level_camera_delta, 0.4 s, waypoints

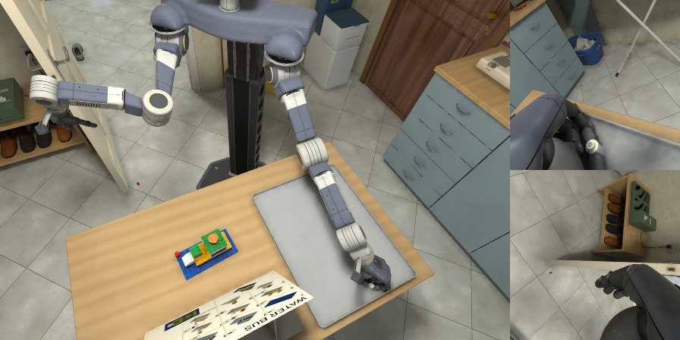R -591 786 730, 40 86 31, -91 33 25, 96, tips 15 -12 123, 21 106 124, 4 106 125, -13 107 122, -28 104 102. L 409 979 236, -1 98 -22, -96 5 27, 3, tips 18 -33 105, 18 -60 107, 7 -43 70, -10 -40 62, -21 -40 57. Base. Camera 1845, 3 82 58, 100 -4 0

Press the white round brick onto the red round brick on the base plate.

R500500500500500500500 L500500500500500500497t501490496i502509496m500500495r500500496l500500497 B500500500
